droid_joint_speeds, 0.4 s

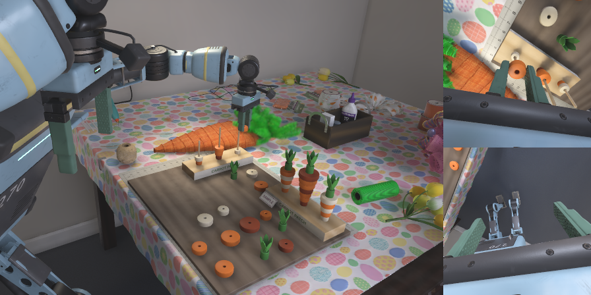R joints 159 43 -81 103 -50 115 -109, 378 -210 455, 0 0 -100, 0 -100 0, 110. L joints 128 61 -101 59 96 -89 -31, 563 566 159, 0 -1 -100, -48 -88 1, 26. Torso joints 374. Base. Camera 610 -663 704, -9 88 -46, 99 12 5

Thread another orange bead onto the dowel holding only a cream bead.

[0.00, 0.00, 0.00, 0.00, 0.00, 0.00, 0.00, 0.00, -0.01, 0.13, 0.01, 0.14, -0.03, 0.02, 0.02, 0.84, 0.000, 0.000, 0.000, 0.000]
